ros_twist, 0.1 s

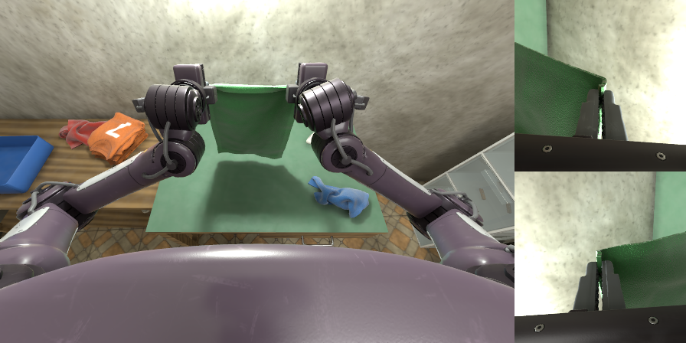R 544 -107 419, 88 0 -48, -48 0 -88, 4. L 542 132 417, 88 1 -48, 48 1 88, 4. Base. Head 0 60. Camera 122 0 730, 50 0 -87, 0 -100 0

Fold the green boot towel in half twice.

right_twist: {linear: {x: -0.001, y: -0.001, z: 0.004}, angular: {x: 0.00, y: 0.00, z: 0.00}}
right_gripper: {position: 0.000}
left_twist: {linear: {x: 0.000, y: 0.000, z: 0.000}, angular: {x: 0.00, y: 0.00, z: 0.00}}
left_gripper: {position: 0.002}
cmd_vel: {linear: {x: 0.000, y: 0.000}, angular: {z: 0.00}}
head: {pan: 0.00, tilt: 0.00}
